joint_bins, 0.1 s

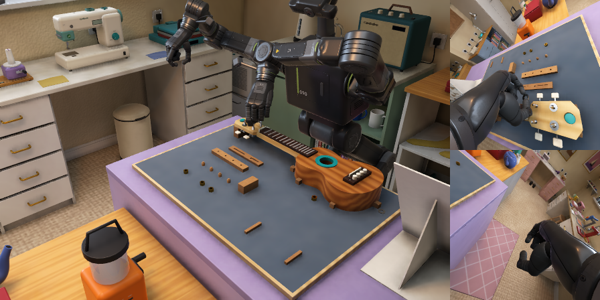R joints 122 81 -73 114 -91 92 -148, 424 -386 179, 0 0 -100, 100 0 0, 10, tips 18 29 107, 18 65 107, 6 44 74, -10 40 66, -22 39 59. L joints 137 17 -105 114 89 -93 120, 440 43 101, 1 0 -100, -87 -48 -1, 4, tips 18 -33 107, 18 -60 108, 7 -45 63, -10 -43 56, -22 -42 51. Torso joints 166. Base. Camera 1245 870 686, -55 -66 -51, -77 64 -1

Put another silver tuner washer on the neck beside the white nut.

128 128 128 128 128 128 128 28 128 128 128 128 128 128 128 128 128 128 128 128 128 128 128 127 127 128 129 128 128 131 0 128 128 128 128 128 128 128 128 128 128 128 128 128 128 128 128 128 128 128
